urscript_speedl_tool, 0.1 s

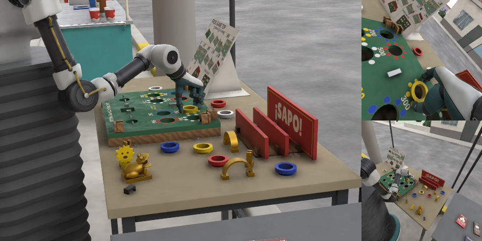R 6 540 1784, 0 100 0, 76 0 65, 53, tips 15 13 124, 24 81 125, 6 81 125, -10 42 56, -22 42 51. Base. Camera 600, -1 31 95, 100 4 0

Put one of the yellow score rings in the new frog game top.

speedl(in_tool([0.000, 0.000, 0.000, 0.00, 0.00, 0.00]), a=5)
rq_move(101)
set_thumb([0.000, 0.000, 0.000])
set_index([0.000, 0.000, 0.000])
set_middle([0.000, 0.000, 0.000])
set_ring([0.000, 0.000, 0.000])
set_little([0.000, 0.000, 0.000])
set_base([0.000, 0.000, 0.00])
